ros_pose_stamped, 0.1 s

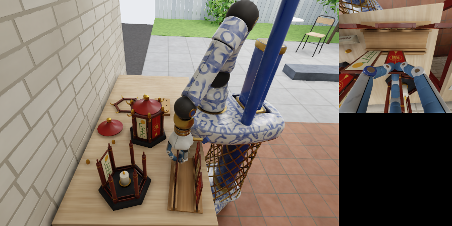R 291 287 158, 1 -1 -100, 70 72 0, 4, tips 0 -10 146, 7 2 146, -11 6 147. Base. Camera 439 778 765, -16 -79 -60, -98 17 4
pose: {position: {x: 0.2910, y: 0.2865, z: 0.1584}, orientation: {x: 0.375, y: 0.927, z: -0.003, w: 0.007}}
gripper: {position: 0.0040}
thumb: {thumb_x: 0.0000, thumb_y: -0.0099, thumb_z: 0.1458}
index: {index_x: 0.0067, index_y: 0.0020, index_z: 0.1457}
middle: {middle_x: -0.0114, middle_y: 0.0064, middle_z: 0.1469}
base: {forward: 0.0000, left: 0.0000, turn_left: 0.000}

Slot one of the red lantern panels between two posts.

pose: {position: {x: 0.2910, y: 0.2867, z: 0.1646}, orientation: {x: 0.375, y: 0.927, z: -0.003, w: 0.007}}
gripper: {position: 0.0000}
thumb: {thumb_x: 0.0000, thumb_y: -0.0012, thumb_z: 0.1414}
index: {index_x: -0.0050, index_y: -0.0031, index_z: 0.1380}
middle: {middle_x: 0.0034, middle_y: -0.0019, middle_z: 0.1387}
